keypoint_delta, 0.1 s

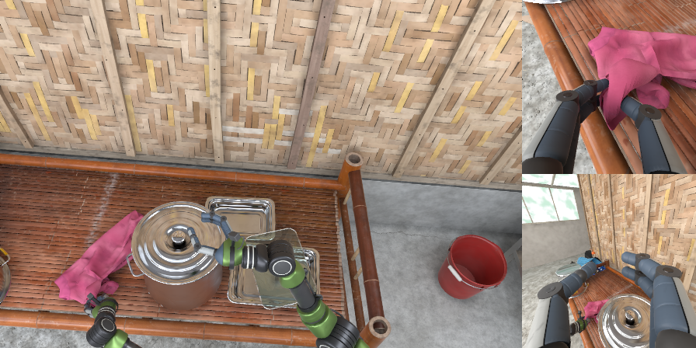R -84 1089 630, -78 -4 62, 62 0 78, 35, tips 0 -27 146, 12 26 147, -12 26 146. L -501 1718 645, -59 67 44, 59 -1 81, 0, tips 0 5 146, 12 -7 148, -12 -7 147. Camera 1783, 6 80 60, 100 -7 0

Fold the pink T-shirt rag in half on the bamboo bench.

R500500500503500504498500497t500500500i500501500m500500500 L508498525503506495503505495t500484492i500514493m500513494
